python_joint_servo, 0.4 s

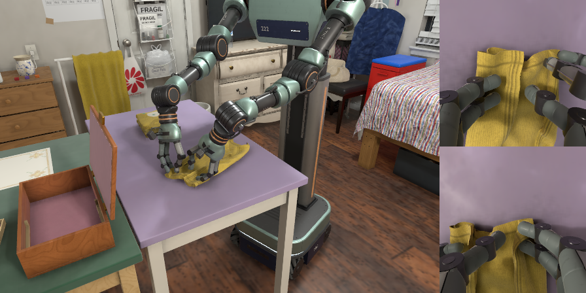R joints 53 -13 24 6 -63 94, 687 -37 33, 22 26 -94, 10 -96 -25, 14, tips 0 -17 146, 12 14 147, -12 14 147. L joints 39 -9 47 21 -72 98, 649 35 31, 19 -48 -86, 8 -86 50, 27, tips 0 23 146, 12 -21 147, -12 -22 147. Torso joints 745. Base. Camera 1228 676 563, -65 -60 -46, -67 74 -3
right.servo_j([0.928, -0.226, 0.418, 0.100, -1.092, 1.632])
right.gripper.move(0.014)
right.move_thumb(0.000, -0.017, 0.146)
right.move_index(0.012, 0.014, 0.147)
right.move_middle(-0.012, 0.014, 0.147)
left.servo_j([0.672, -0.163, 0.821, 0.370, -1.261, 1.719])
left.gripper.move(0.027)
left.move_thumb(0.000, 0.023, 0.146)
left.move_index(0.012, -0.021, 0.147)
left.move_middle(-0.012, -0.022, 0.147)
torso.move(0.745)
base.move(0.000, 0.000, 0.000)

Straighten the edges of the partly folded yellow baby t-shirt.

right.servo_j([0.904, -0.222, 0.462, 0.134, -1.112, 1.621])
right.gripper.move(0.021)
right.move_thumb(0.000, -0.020, 0.145)
right.move_index(0.012, 0.019, 0.147)
right.move_middle(-0.012, 0.018, 0.147)
left.servo_j([0.672, -0.163, 0.819, 0.371, -1.259, 1.718])
left.gripper.move(0.028)
left.move_middle(-0.012, -0.023, 0.147)
